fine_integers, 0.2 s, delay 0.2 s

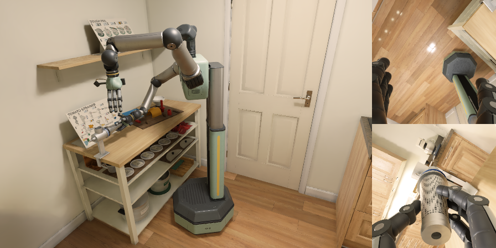R 647 -11 152, 59 81 -4, 40 -33 -85, 35, tips 0 -27 144, 23 12 146, 0 26 146, -23 13 147. L 496 460 489, 0 0 -100, 0 -100 0, 126, tips 0 76 145, 23 -74 147, 0 -74 147, -23 -74 147. Base. Camera 237 1621 886, -7 -90 -42, -99 10 -5
64658,-1056,15230,-16850,648,-9015,3477,0,-2672,14428,2303,1227,14631,0,2575,14644,-2303,1299,14656,49617,45979,48877,31403,-5,-27,12610,0,7572,14487,2303,-7407,14654,0,-7407,14654,-2303,-7407,14654,0,0,0

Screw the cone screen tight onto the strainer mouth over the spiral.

65022,-687,15053,-16764,581,-8959,2020,0,-263,13501,2303,-15,14094,0,1145,14204,-2303,-95,14062,49662,46013,48840,31394,-6,-38,12610,0,7572,14487,2303,-7407,14654,0,-7407,14654,-2303,-7407,14654,-23,-3,3
